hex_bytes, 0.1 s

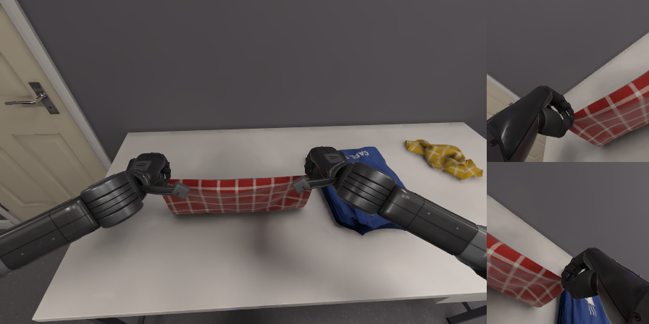R 181 446 403, -2 94 34, -5 -35 94, 0, tips 16 43 122, 21 57 125, 4 54 124, -13 51 122, -28 53 109. L -206 445 382, -2 94 35, 5 35 -94, 0, tips 16 -44 122, 21 -59 125, 4 -58 125, -13 -54 122, -27 -55 110. Base. Head -3 45. Camera 1485, 0 70 71, 100 0 0

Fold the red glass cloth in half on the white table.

80178282B81B7F77FCFEB8008008008008008008008008008008008008008008007FE8818317F07FF7FEFFF800800800800800800800800800800800800800800800800800800800800
